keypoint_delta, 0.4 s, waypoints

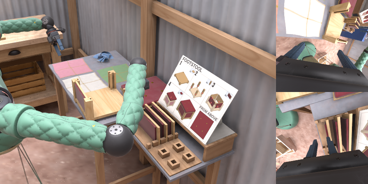R 3 902 1350, 0 100 0, 88 0 48, 31. L -504 852 1862, 43 76 -49, 37 -64 -67, 110. Base. Camera 1103, 0 53 85, 100 -1 0

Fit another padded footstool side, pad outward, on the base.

R552517471501499499500499499 L500500500
